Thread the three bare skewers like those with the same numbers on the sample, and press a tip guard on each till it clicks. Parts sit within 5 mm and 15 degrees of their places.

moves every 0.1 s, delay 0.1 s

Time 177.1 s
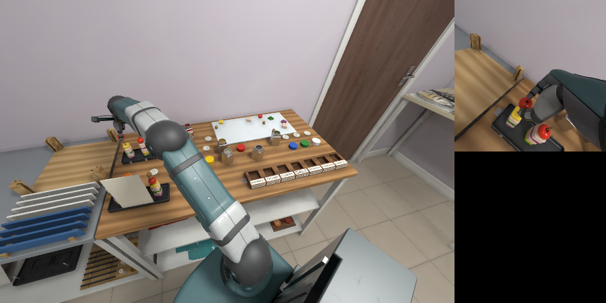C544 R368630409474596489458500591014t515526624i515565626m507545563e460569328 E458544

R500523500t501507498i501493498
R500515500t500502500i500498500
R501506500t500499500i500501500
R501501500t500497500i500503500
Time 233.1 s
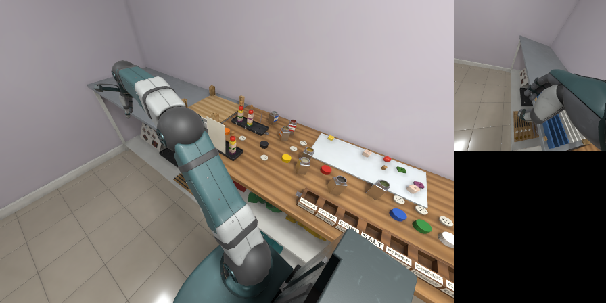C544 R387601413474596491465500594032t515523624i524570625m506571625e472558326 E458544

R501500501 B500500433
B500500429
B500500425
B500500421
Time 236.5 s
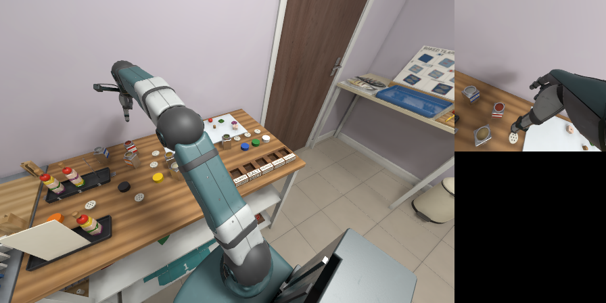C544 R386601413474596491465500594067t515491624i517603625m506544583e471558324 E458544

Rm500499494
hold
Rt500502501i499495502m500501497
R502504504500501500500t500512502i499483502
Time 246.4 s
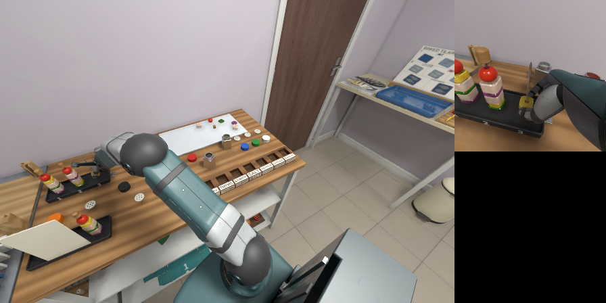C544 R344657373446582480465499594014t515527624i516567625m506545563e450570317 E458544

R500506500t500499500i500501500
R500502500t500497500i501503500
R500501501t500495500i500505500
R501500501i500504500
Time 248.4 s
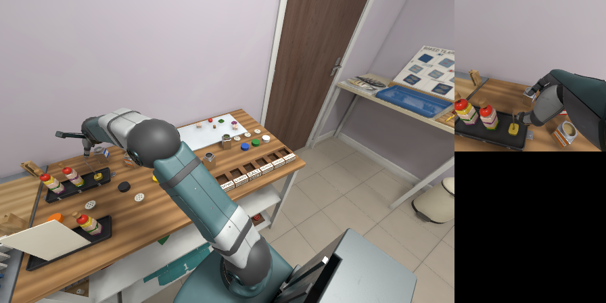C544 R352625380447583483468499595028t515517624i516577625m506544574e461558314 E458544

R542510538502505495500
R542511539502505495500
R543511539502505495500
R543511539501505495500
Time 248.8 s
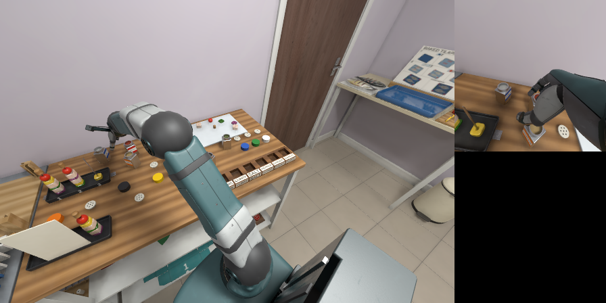C544 R369630396452587489474498596028t515517624i516577625m506544574e466557318 E458544

R543511538501505495500
R542511538501505495500
R542510539501505496500
R543510540501505496500
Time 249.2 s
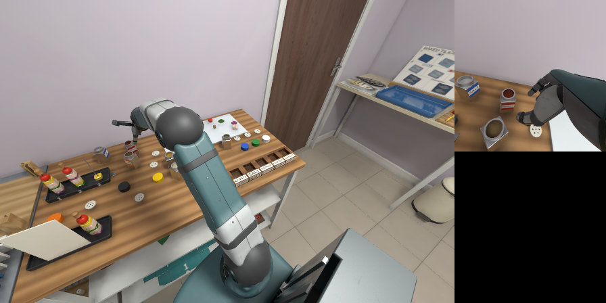C544 R387634412458590493481498598028t515517624i516577625m506544574e471558324 E458544

R544511539501504495500
R543511538501504495500
R542511538501504496500
R542511538500504496500
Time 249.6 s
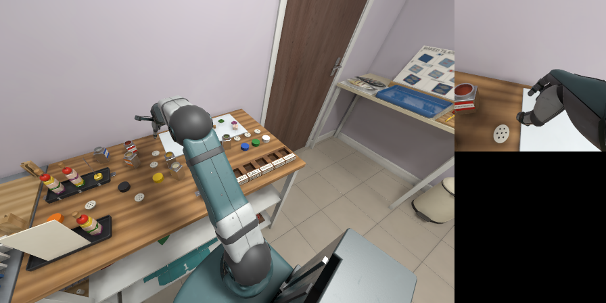C544 R407640430464593498488498599028t515517624i516577625m506544574e476562334 E458544

R543511539500504495500
R543511539500504495500
R543511538500504496500
R542510538500504496500
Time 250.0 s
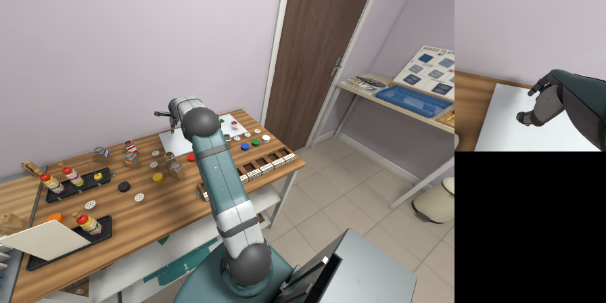C544 R422644445470595499493499600028t515517624i516577625m506544574e479567341 E458544

R542510538500503496500
R541511537500503496500
R539510535500503496500
R532508528499502497500
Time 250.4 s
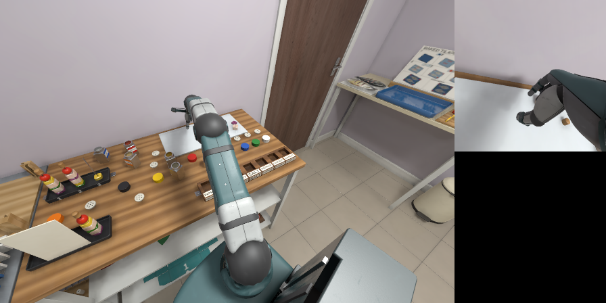C544 R439648461476597500498500600028t515517624i516577625m506544574e484578350 E458544

R522506519500501498500
R512503510
R506501505
R502499502500500500500
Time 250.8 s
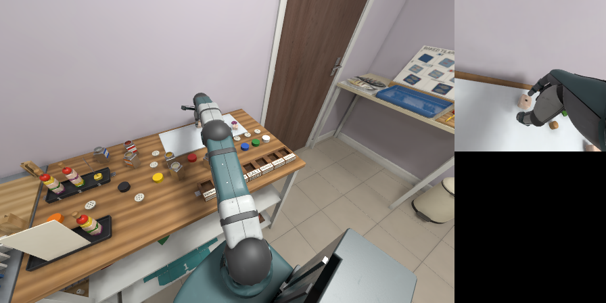C544 R449651469479598500500500600028t515517624i516577625m506544574e487588356 E458544

hold
hold
R500500501
R500500506
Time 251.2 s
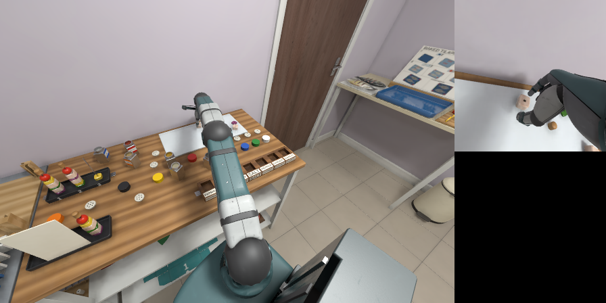C544 R450651470479598500500500600028t515517624i516577625m506544574e487588356 E458544

R500501511500501500500
R500508513
R500515511t500505500i499495500
R500519506
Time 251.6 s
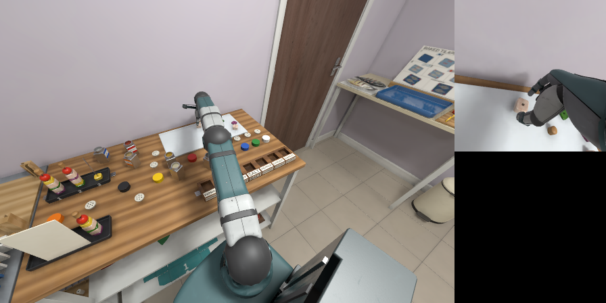C544 R450652474479598500501501600028t515517624i516577625m506544574e487597359 E458544

R500519502i500495500
R500513500t500504500i500495500
R500506500i500495500
Rt500503500i500495500
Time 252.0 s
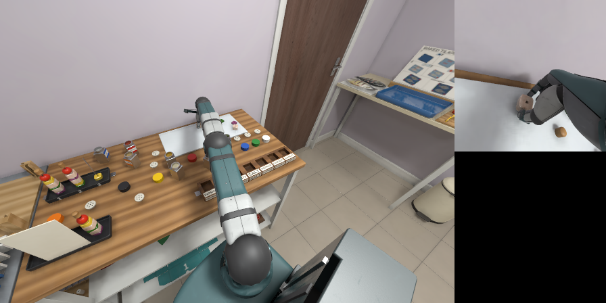C544 R450660475479598500501500600020t515522624i515571625m506544574e487603361 E458544

Rt500503500i500497500
Ri500497499
Rt500506499i501493498m500500497
Rt500508498i501491498
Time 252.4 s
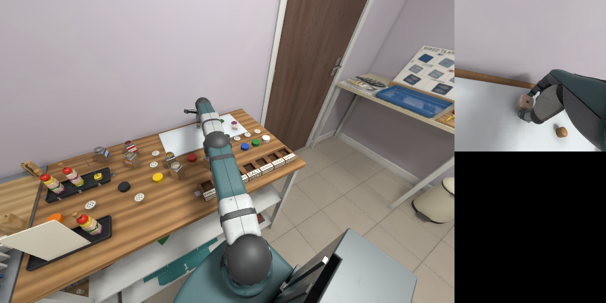C544 R450660475479598500501500600017t515523624i515568626m506544574e487603361 E458544

Rm500500497
R500499500t501509498i501492498m500500497
R500493500i501492498m500500497
R499487499m500500497
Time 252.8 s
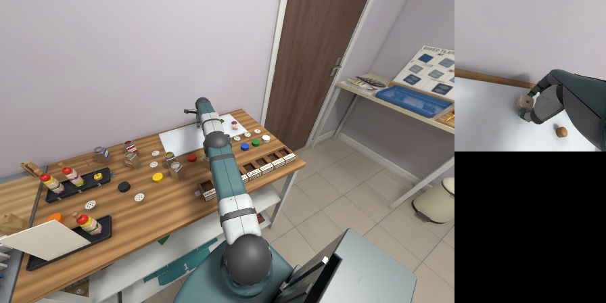C544 R450660475479598500501500600015t515525624i515567625m507544570e487603361 E458544

R493482493500499500500m500500497
R484481485500497500500
R473481475500495500500m500500497
R466483468500494500500
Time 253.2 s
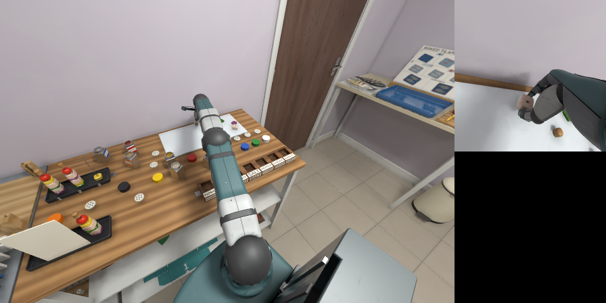C544 R447653472479598500499500600015t515525624i515566625m507544567e486595359 E458544

R462485464500493500500m500500497
R462487464500493500500
R461488464500493500500
R461488463499493500500
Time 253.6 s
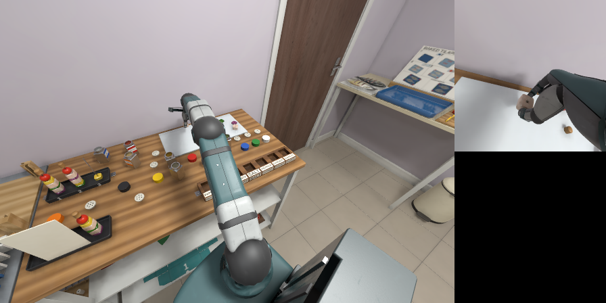C544 R432647458479598498489500599015t515525624i515566625m507544564e481579350 E458544

R460488463499492500500m500501499
R459488462500492500500
R459488462500492500500
R459488463499492500500
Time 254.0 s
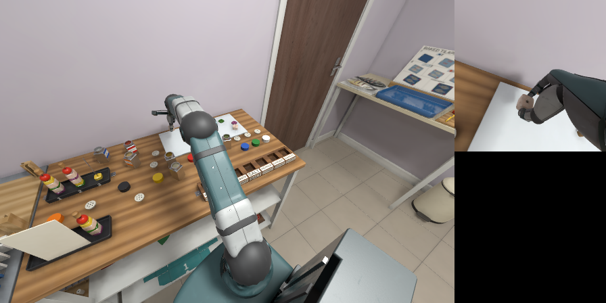C544 R415642442480598496478500598016t515525624i515566625m507545563e476570341 E458544

R459488463499492500500
R460488463500492500500
R460488463500492500500
R460488463500492500500
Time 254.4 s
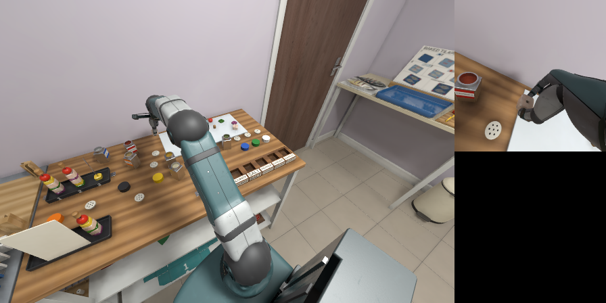C544 R399637426480598493467500594016t515525624i515566625m507545562e471565333 E458544

R459488463500492500500
R459488462500491500500
R460488462500491500500
R460488462500492500500
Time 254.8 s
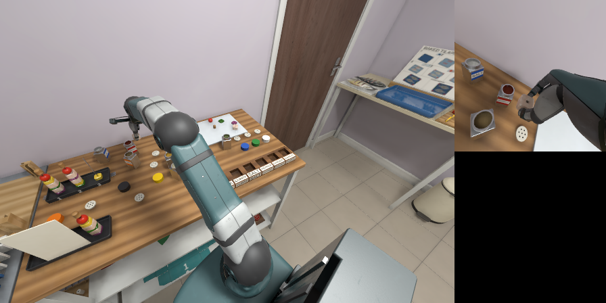C544 R382632411481598491455500589016t515525624i515566625m507545562e466563327 E458544

R460488462499492500500
R460488462499492500500
R460488463500492500500
R461489464500492500500
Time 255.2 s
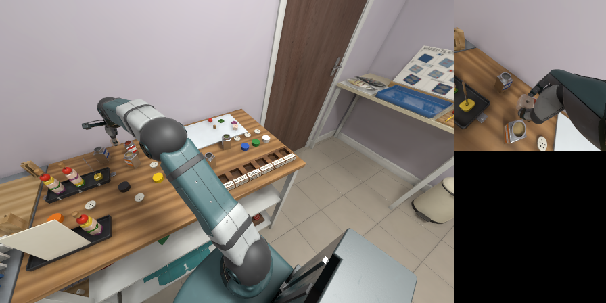C544 R364626393483598488443500582016t515525624i515566625m507545562e458564321 E458544

R465491466500493500500
R468492470500494500500
R474495475500495501500
R478499479500496501500
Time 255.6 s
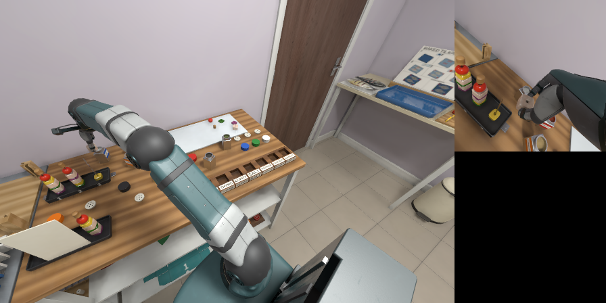C544 R349622379485598486435500576016t516525624i515566625m507545562e452568317 E458544

R485502485500497500500
R490505491500498500500
R495504495
hold
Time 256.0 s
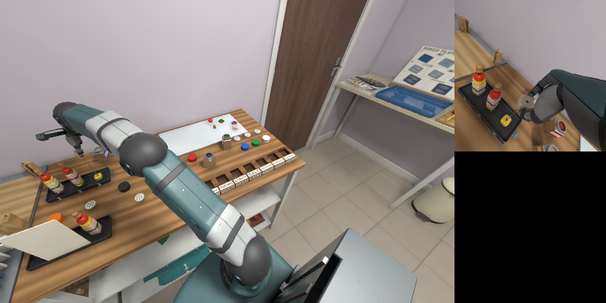C544 R344623374485598486432500573016t516525624i515566625m507545562e450570316 E458544

R500501499
hold
hold
hold
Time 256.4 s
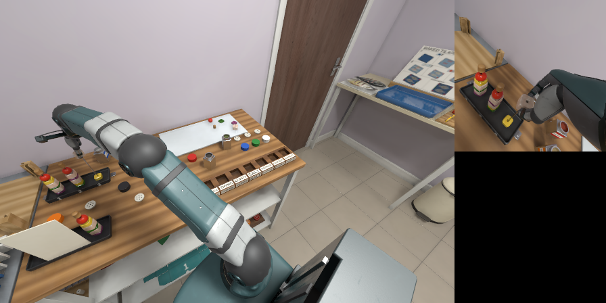C544 R344624373485598486432500573016t516525624i515566625m507545562e450570316 E458544

R501502500501499501500
R501505500502499502500
R501507500t499509498
R501509500
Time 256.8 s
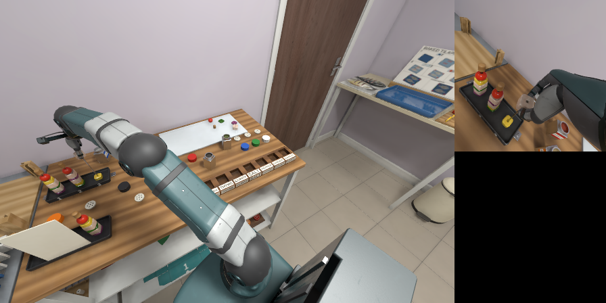C544 R344625374483598487431498573016t515525624i515566625m507545562e450569316 E458544

R501513500
R501517500
R501519500499502502500
R501518500498505503500
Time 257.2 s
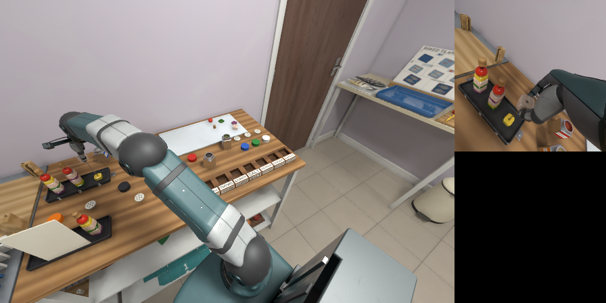C544 R344630373483598487431498573015t514525624i515566625m507545562e450569316 E458544

R502519500496508506500
R502522501494511508500
R503524501493513509500
R503525501493513510500
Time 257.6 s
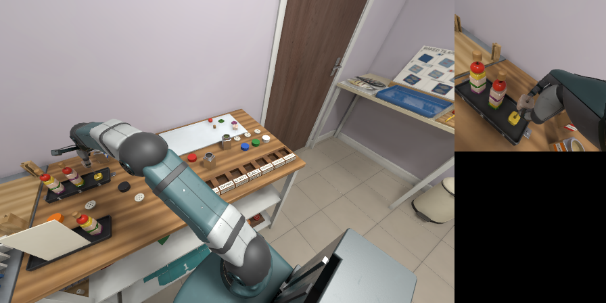C544 R344639373474595484440497580015t514525624i515566625m507545562e451568316 E458544

R503525500494512511500
R503525501495510510500
R502525502497507507500t501508498
R501522501t501506499i501494499
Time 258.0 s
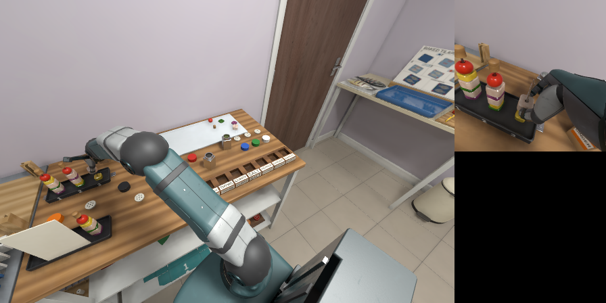C544 R345651373455588481456497590015t514525624i515566625m507545562e450569317 E458544

R501514501t500502500i500498500
R501506501500500500500t500499500i500501500
Rt499497500i500503500
R500500500t499496500i500505500
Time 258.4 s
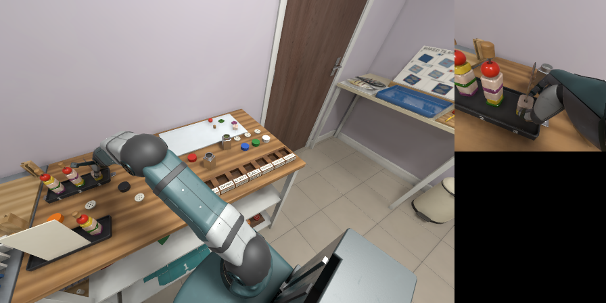C544 R345656374454587481458497591018t515523624i515567625m507545562e450571317 E458544

Rt500494500i500508500m500499505
Rt500496500i500506500m500499506
Rt501498500m500500506
Rm500500506
